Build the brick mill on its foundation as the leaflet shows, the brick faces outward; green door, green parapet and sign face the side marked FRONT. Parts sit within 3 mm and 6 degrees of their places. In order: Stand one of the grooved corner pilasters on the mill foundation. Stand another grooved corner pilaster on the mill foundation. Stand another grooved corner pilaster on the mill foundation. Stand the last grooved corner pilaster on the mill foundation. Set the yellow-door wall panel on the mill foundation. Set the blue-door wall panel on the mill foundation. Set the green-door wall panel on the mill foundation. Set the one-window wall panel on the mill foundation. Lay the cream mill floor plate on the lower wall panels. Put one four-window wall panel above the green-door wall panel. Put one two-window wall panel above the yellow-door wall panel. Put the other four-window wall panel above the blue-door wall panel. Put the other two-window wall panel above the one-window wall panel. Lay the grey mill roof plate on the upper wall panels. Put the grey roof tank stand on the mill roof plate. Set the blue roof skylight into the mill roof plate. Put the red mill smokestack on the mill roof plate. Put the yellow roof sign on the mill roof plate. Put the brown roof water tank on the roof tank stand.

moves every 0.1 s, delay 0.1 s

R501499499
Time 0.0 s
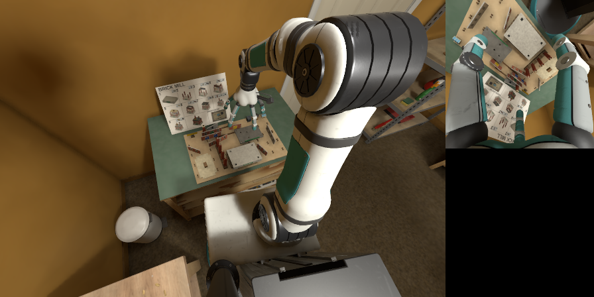C560 R525649382500600500402500482158t500410647i585472647m553573647r447573647l415472647e541535295

B501495500
B503484500
B505474500
B505474500
B503484500
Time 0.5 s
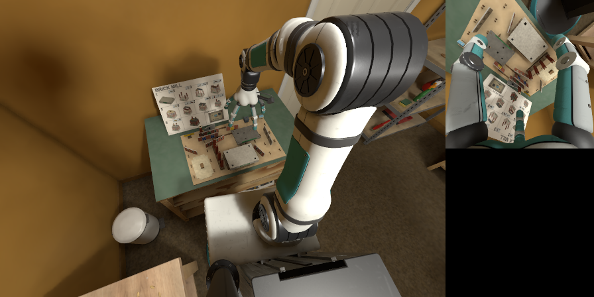C560 R525649382500600500402500482158t500410647i585472647m553573647r447573647l415472647e541535295

hold
hold
hold
hold
hold
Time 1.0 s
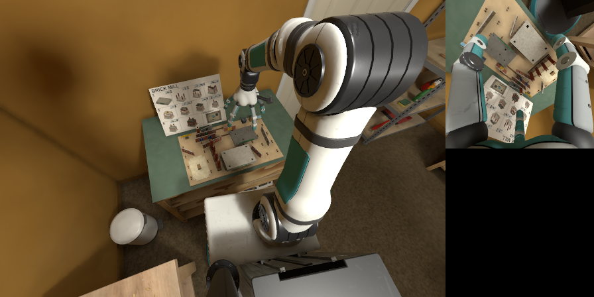C560 R525649382500600500402500482158t500410647i585472647m553573647r447573647l415472647e542534295

hold
hold
hold
hold
Ri503499499l497499499
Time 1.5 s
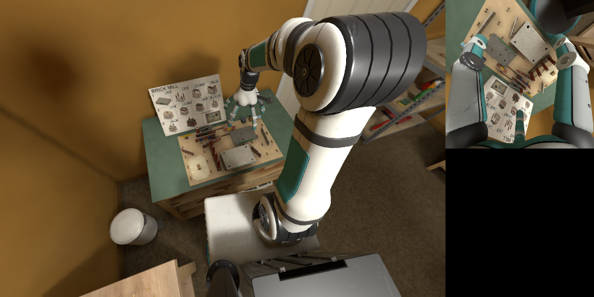C560 R525649382500600500402500482158t500410647i586472647m553573647r447573647l414472647e541535295

Ri512496494l488496494
Ri519494489l481494489
Ri515495491l484495490
Ri513496491l487496491
Ri511497491l490497492
Ri508497493l492497493
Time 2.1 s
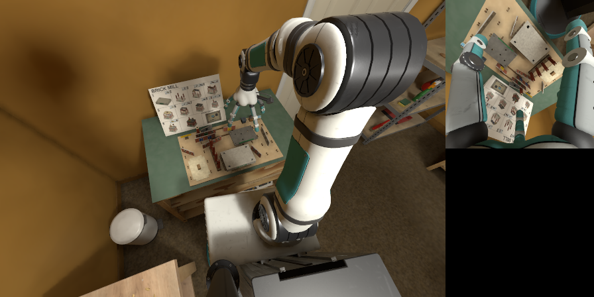C560 R525649382500600500402500482158t500410647i606465635m553573647r447573647l394465635e541535295

hold
Rt500501500m499499500r501499500
R501500498t500504500i501500499m497496500r503496500l499500499
R500501498t500508500m496494500r504494500
R498504497t500510500m495493500r505493500
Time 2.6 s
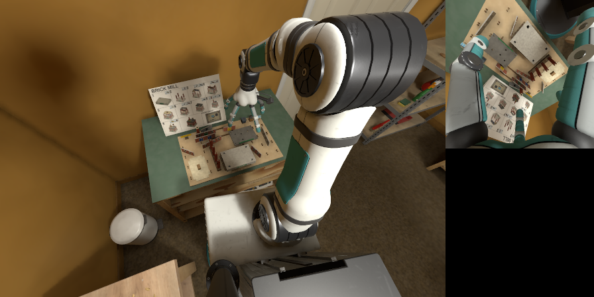C560 R525649381500600500402500482154t500415647i612463629m550569647r450569647l388463629e541535295

R496506495500499500500t500510500m494492500r506492500
R494508494t500508500m494492500r506492500
R493509494500499500500t500506500m494491500r506491500
R493510493500499500500t500505500m494491500r506491500
R493510493500498500500t500506500m494491500r506491500
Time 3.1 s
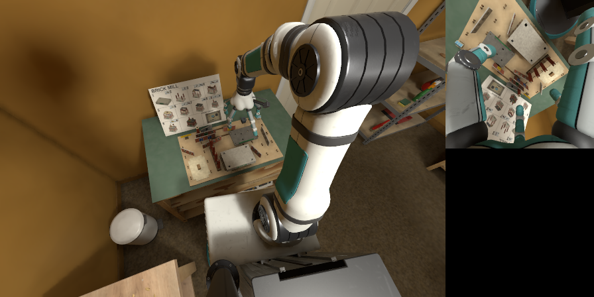C560 R521654379501600500402501480124t500428647i613463629m541556647r459556647l387463629e540535296

R493510494t500507500m493491500r507491500
R493510494500499501500t500507500m493491500r507491500
R493510493500499501500t500508500m493491500r507491500
R493510493t500508500m493491500r507491500
R493510493500499500500t500508500m493491500r507491500
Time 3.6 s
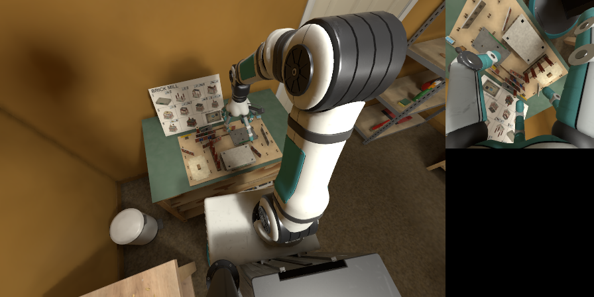C560 R517660376500600500403500478094t500440647i613463629m531542647r469542647l387463629e538536298

R493510494500498500500t500508500m493491500r507491500
R493509494t500509500m493490500r507490500
R493509493501499500500t500510500m493490500r507490500
R494510493501499500500t500510500m493490500r507490500
R494510493t500511499m493491499r507491499
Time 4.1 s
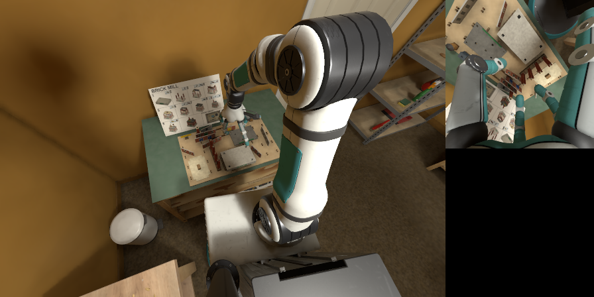C560 R513666373501600500403501475061t500454647i613463629m520528647r480528647l387463629e536536299

R493510494500498501500t500511499m496495499r504495499
R493510494t500511500m497495500r503495500
R493510494500499500500t500511500m497496500r503496500
R493510493500499500500t500511500
R493510493t500504498i499500501m497496498r503496498l501500501
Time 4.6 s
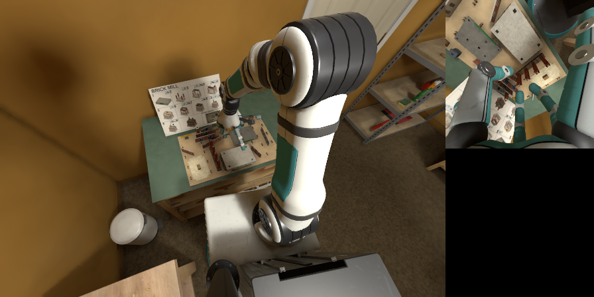C560 R508672370500600500404500473037t500471647i613463629m515520647r485520647l387463629e534538301

R494510493500499501500t500501500i501500500m500499500r500499500l499500500
R493509493500498500500t500502500
R493509494t500504499i499500501m498497499r502497499l501500501
R493510494500499500500t500513494i495502505m492490494r508490494l505501504
R494510493500499501500t500500501i499500500m500501500r500501500l501500500
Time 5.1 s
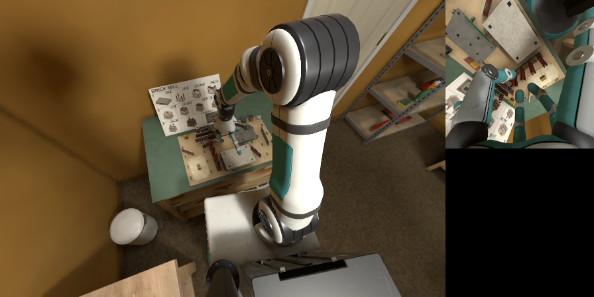C560 R504677367501600500404501471024t500478644i612464630m511516645r489516645l388464630e531539304

R493510493t500499501m500500501r500501500l499500500
R493509494500499500500t500495503i502499498m504506503r496506503l497499498
R493510494500498500500i502499498
R493510494t500499501
R494510493i502500498r499501501
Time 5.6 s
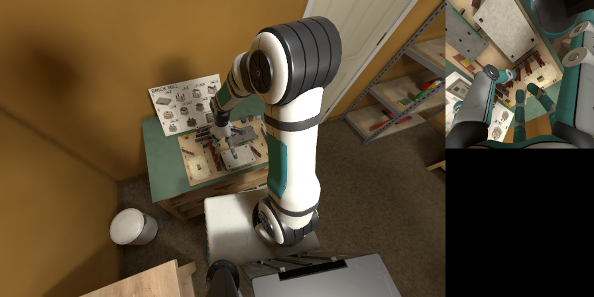C560 R500683364500600500405500468031t500476646i611464631m513519646r487519646l387463629e528541306

R494510493500499500500i502500498
R493510494500498500500
R492510494
R493510494500499501500
R494510493500499501500
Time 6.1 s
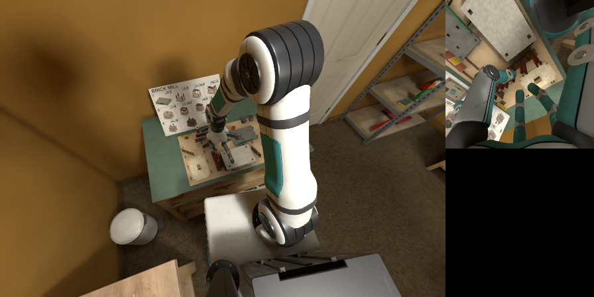C560 R496689361500600500406500466032t500476646i613464629m514520646r486520647l387463629e524543309

R494509494
R495509495501499500500
R497508497
R499508498
R500506499
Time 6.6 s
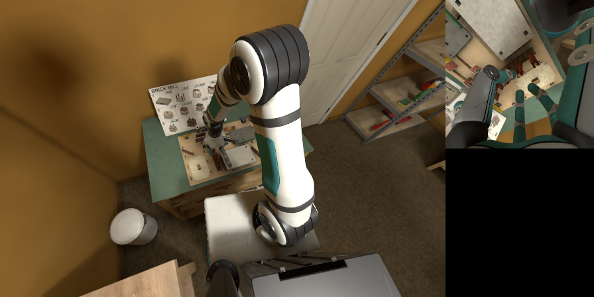C560 R493694359500600500406500465032t500476646i613464629m514520646r486520647l387463629e521546311

R501505499
R501504499
hold
R501500499
hold
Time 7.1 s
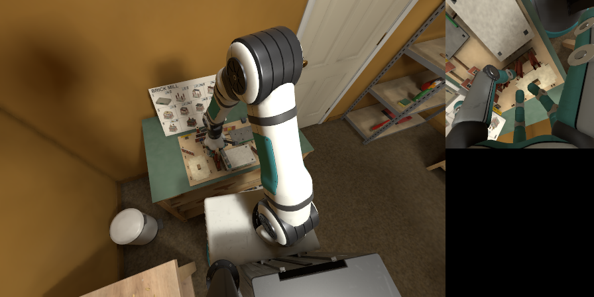C560 R493696359500600500406500465032t500476646i613464629m514520646r486520647l387463629e520547313

hold
hold
hold
R502499499
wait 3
R501502499
R501505499
R501509499
R501512499
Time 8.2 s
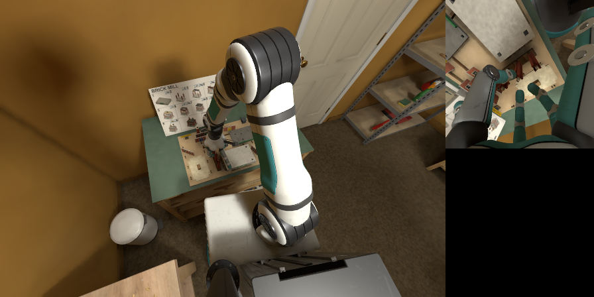C560 R493699359500600500406500465032t500476646i613464629m514520646r486520647l387463629e519548314

R501514500
R501514500
R501511499
R501507499
R501503499
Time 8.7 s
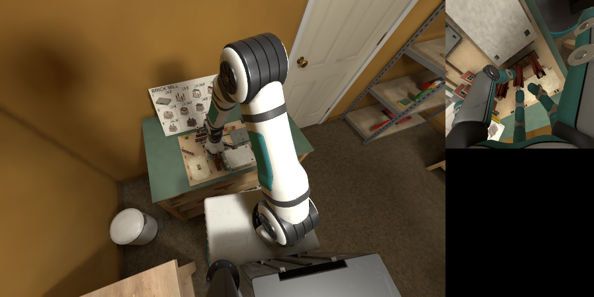C560 R493705359500600500406500465032t500476646i613464629m514520646r486520647l387463629e517552318

hold
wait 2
Rt500503500m499497500r502497500
Rt500504500m498496500r503495500
Rt500505500
Rt500505500m497496500r503495500
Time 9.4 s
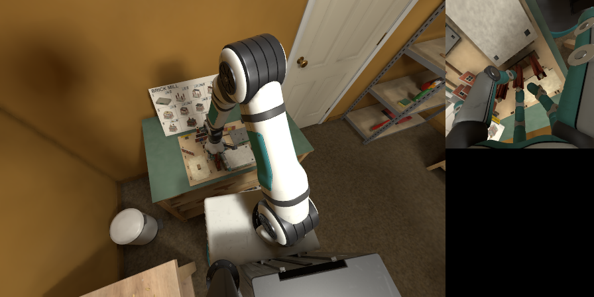C560 R493706359500600500406500465026t500479646i613464629m513517647r488517647l387463629e517552319

Rt500504500m497496500r503495500
Rt500505500m497496500r504495500
Rt500505500m497496500r504495499
Rt500499500m497496500r501499499
Rt500499500m497496500
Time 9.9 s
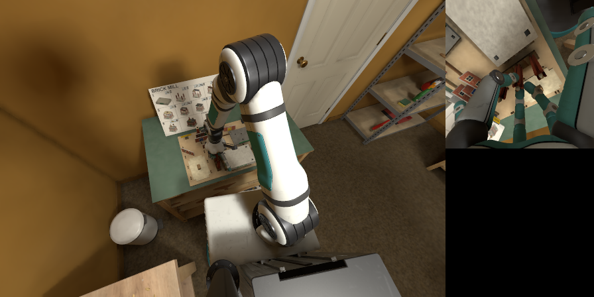C560 R493706359500600500406500465014t500485647i613464629m509512647r491512648l387463629e517552319

Rt500506497i499500501m498498498r503495497
Rt500513494i495501504m496495496r506491495l503501503
Rt500514493i494502505m496494495r507490495l506502505
Rt500512494i494502505m495493495r506490494l506502506
Rt500511494i494502505l506502505
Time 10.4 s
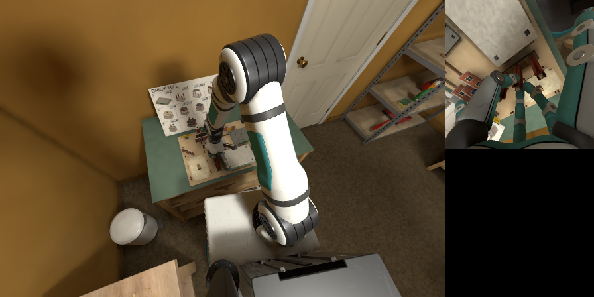C560 R493706359500600500406500465011t500486646i608465633m508511647r493512647l391464633e517552319

Ri494502505r505489494l506502505
Ri494502504m496493495l506502505
Ri494502504l506502504
R501497499i494502504
R501493499i493502504
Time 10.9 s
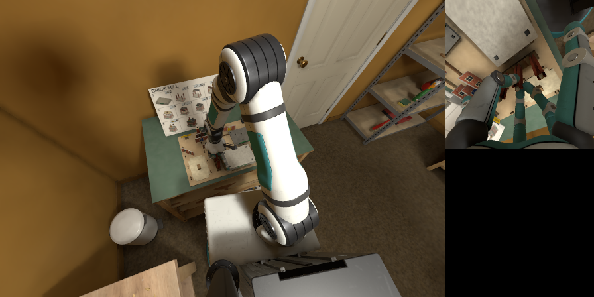C560 R493706359500600500406500465011t500486647i600468639m508511646r493511647l400467640e517552318

R502485499i493502504l504502503
R503476499i493502504l505502503
R505468498i495502503m496492495r505488493
R507460496499500500500t500511494m496494497r507487492l501500501
R510458494t500513493m495495497r508486491l502500501
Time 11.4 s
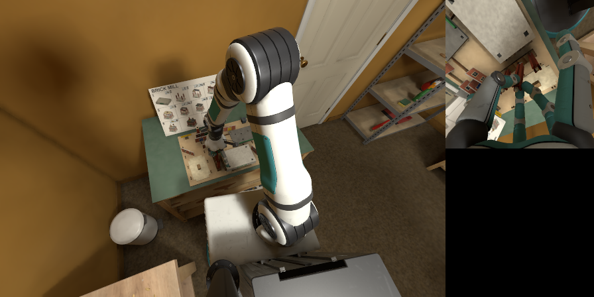C560 R494694358500600500406500465008t500487646i590471645m507507644r492511647l406470643e523544309

R515460492t500514492r509485490l501500500
R519472490500499500500l498499499
R523489487l500500499
R524508486
R525524487m495496496r509484489l500500499
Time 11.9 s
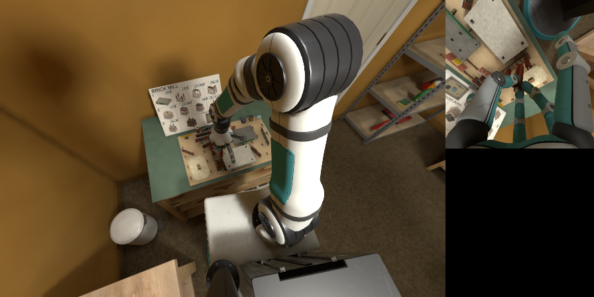C560 R503681354500600500407500464008t500487646i590471645m507507645r492511647l406469643e531537299

R522532488m495497497l503501501
R518531490
R512523493
R507514496
R503507498
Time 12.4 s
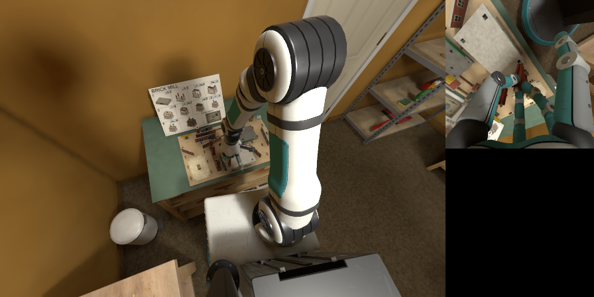C560 R512695349500600500407500464008t500487646i590471645m506508645r492511647l409470644e529541308

hold
R501500499
hold
Rm496498498r510483488l501501501
R502499499500499501500
R502499499501496501500
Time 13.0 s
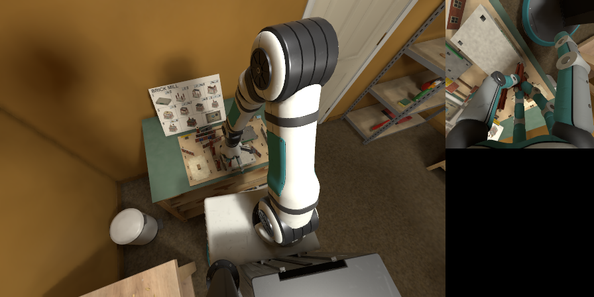C560 R512697349500600500407500464008t500487646i590471645m506508645r492510647l410471645e529542309

R502499498502493501500t499512493i499500500m497500499r509484489l501500500
R501500498503491501500t499510494m498502500r508486490
R501500498504489502500t499510495
R502500498504488502500t499510494
R502499498504488502500t499510494m498500499r509485489
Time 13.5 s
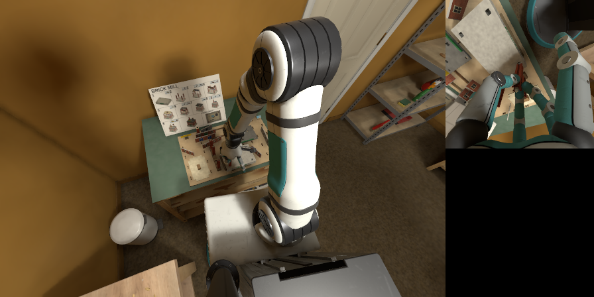C560 R512697348497600504413500450009t500487646i588471645m506509645r491511647l411471645e530541308

R502499498504488502500t499509494m499501500
R502500498503490501500t499509494
R502500498503492501500t499509495
R501500499502495501500
R501500499501498500500
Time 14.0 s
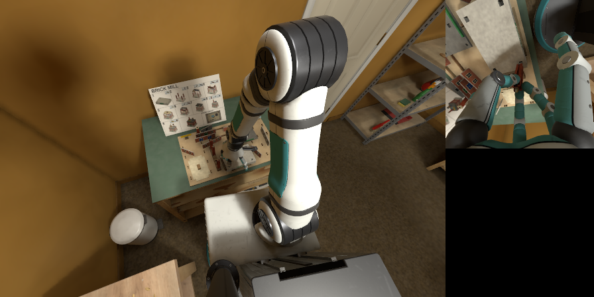C560 R512697348493599509424501435010t500487646i588471645m507509645r492510647l411471645e531541307

R501502499
R501503499
R501504499
R501504499
R502504499
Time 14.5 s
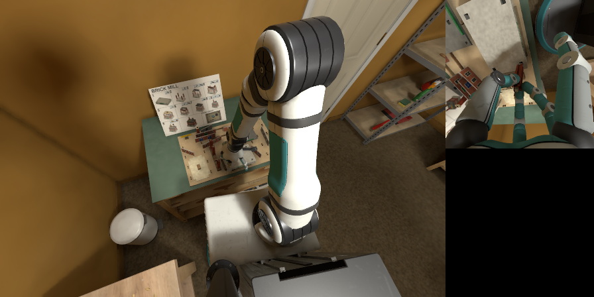C560 R512699348494599510425502434009t500487646i588471645m507509645r492510646l411471645e530542309

R501499499t499512494m498499500r510484489
Rt499513493m497499499
R501500499t499513492r510484488
Rt499512493r510483488
Rt499512493
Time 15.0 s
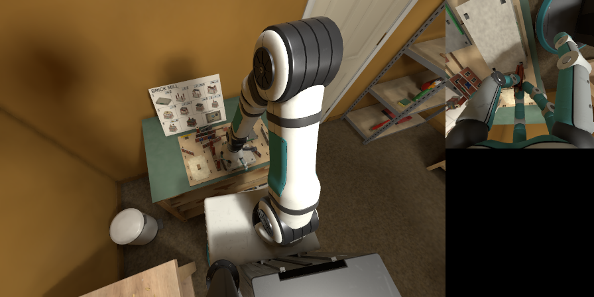C560 R512699348494599510424501434009t500487646i588471645m507510646r492511647l411471645e530541308

Rt499512493
Rt499513492m497497498
Rt499513492m496497498r511482487
R501499499t499513492m497498498
R501498499t499509495m500501500r509486491
R501497500499501499500t499509495
R502497500499502498500t499509495m499500500r510485489
R502498500499502497500t499509495
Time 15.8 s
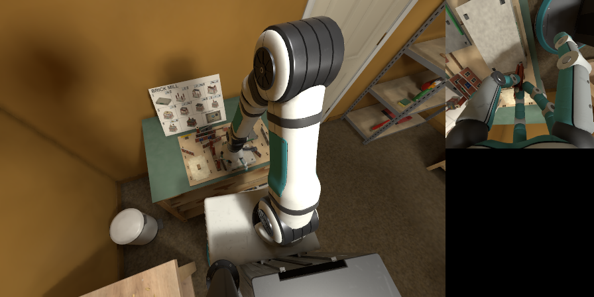C560 R512698348495599509424502435010t500487646i588471645m508511646r493511647l411471645e530541308

R501500500t499509495r509484489
R501501500t499509495
R501503500
R501504499
R501505499t499509495m498499499
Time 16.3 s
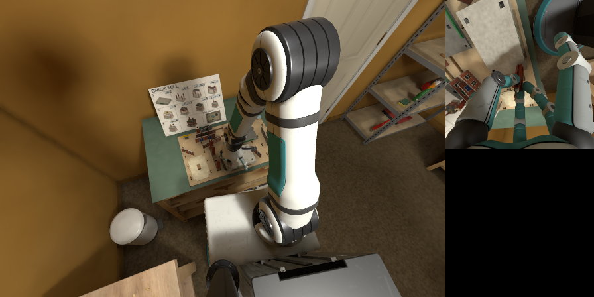C560 R512699348497600508423503436010t500487646i588471645m508510646r493511647l411471645e529542309

R501499499t499511494m497498498r509483488
Rt499512493m495497497
Rt499513492r510482487
Rt499513493m496497498
Rt499512493r509483489
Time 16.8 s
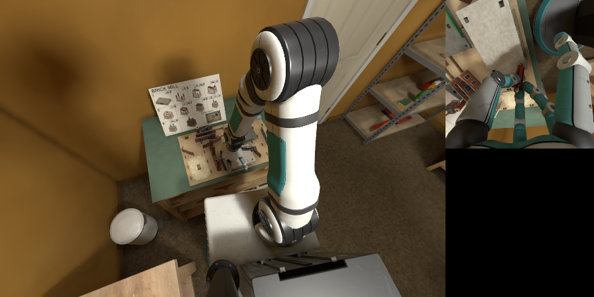C560 R512699348497600508423503436009t500487646i588471645m507510646r493511646l411471645e529542309

Rt499512493
Rt499512493m497498498r509483488
R502499499t499509495m499501500r509485489
R502498499500501500500t499509495
R501498499501502501500t499509495
R501498499502503501500t499509495m498500499
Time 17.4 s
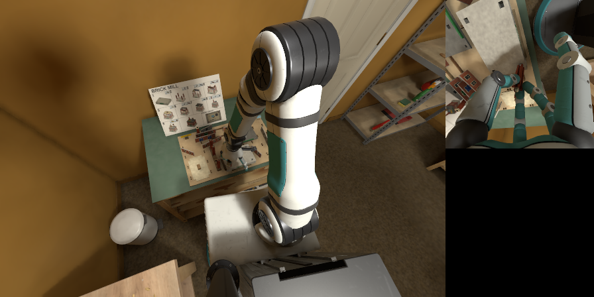C560 R512699348497600508422503437010t500487646i588471645m508510646r493511646l411471645e529541308

R501499499502503501500
R501500499
R501502499
R501504499
R501505499
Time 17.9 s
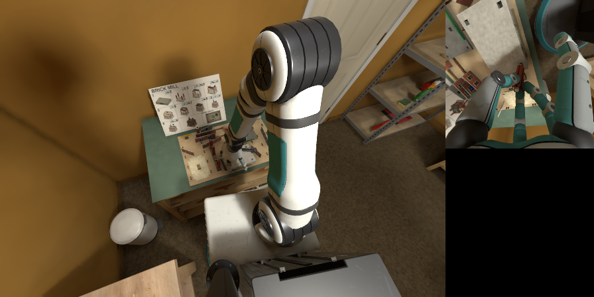C560 R512699348496599510420503439010t500487646i588471645m508510646r493511646l411471645e529542309

R501499499t499512493m497498498r508484489
Rt499512493r508484490
Rt499513493r509483489
Rt499512493
Rt499512493
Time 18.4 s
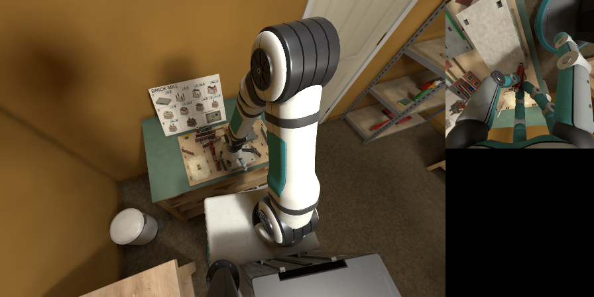C560 R512699348496599510421503439010t500487646i588471645m508510646r493510646l411471645e529542308

Rt499512493m497498499
Rt499511494m498500500r508484490
R502499499t499510495m499500500r507485490
R502498499501500500500t499511494m497499499r508484489
R501498499501500499500t499510495m498500500r508485490
R500498499501500498500t499510495
Rt499510495
R501500500
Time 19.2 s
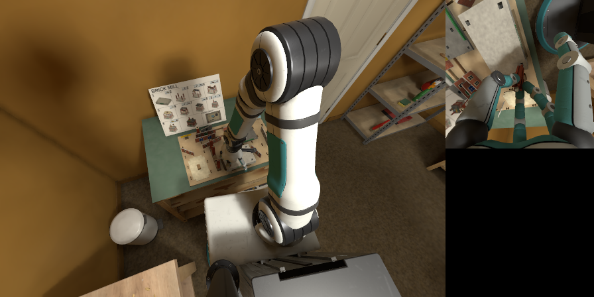C560 R512698348498599512421505439010t500486647i588471645m508510647r493510646l411471645e529541307

R502503500
R502504499
R501505499t499511494m498499499r508484490
R501499499t499512493m497498498r508484489
Rt499512493r507485491
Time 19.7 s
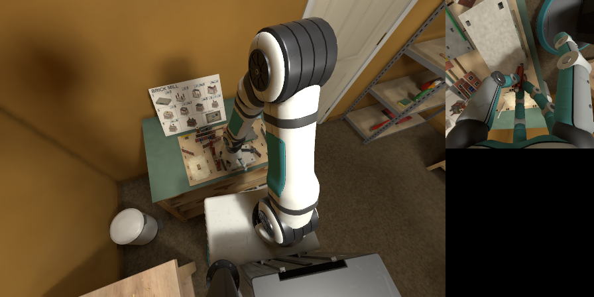C560 R512699348498599512420506440010t500486646i588471645m508510646r493510646l411471645e528542308

Rt499512493r508484489
Rt499512493
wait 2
R502498499t499510494m499500499r507485490
R502497499t499510494
R501497499500500499500t499510494
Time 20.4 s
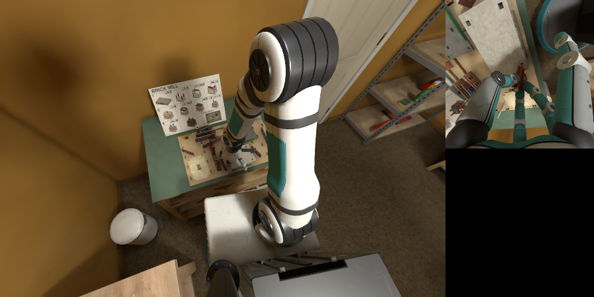C560 R512699348498599512421506440010t500486646i588471645m508510646r493510646l411471645e529541307

R501497499500499498500t499510494
hold
hold
R501499500
hold
hold
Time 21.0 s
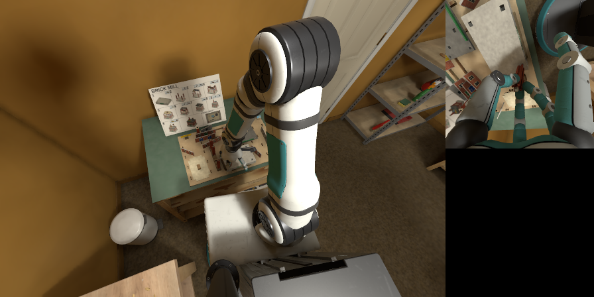C560 R512698348500599512421507439010t500486646i588471645m508510646r493510646l411471645e528541307

hold
R501499499
R500499499
hold
R501501499
R501502499
R501503499
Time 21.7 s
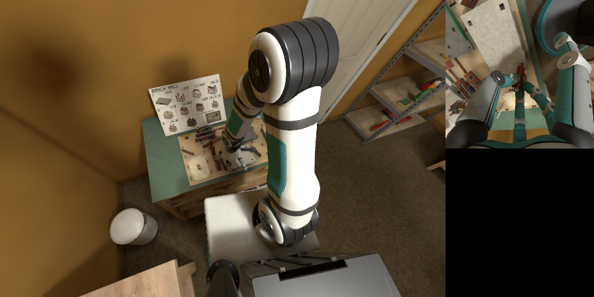C560 R512698348500599511421507439010t500486646i588471645m508510646r493510646l411471645e528541307

R501504499
R501505499
R501505500
R502505500
R502504499
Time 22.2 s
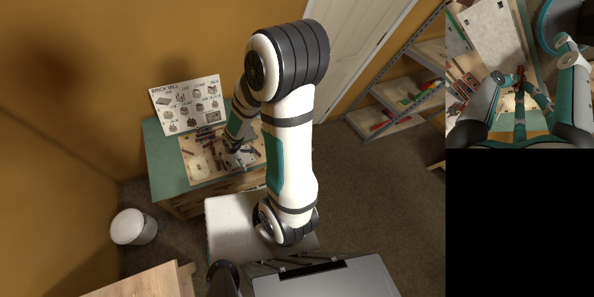C560 R512701348500599511421507439010t500486646i588471645m508510646r493510646l411471645e527543310

R501503499
R501502499
hold
hold
Rt499508496m499499500r505489494
Rt500503499m500499500r502496498
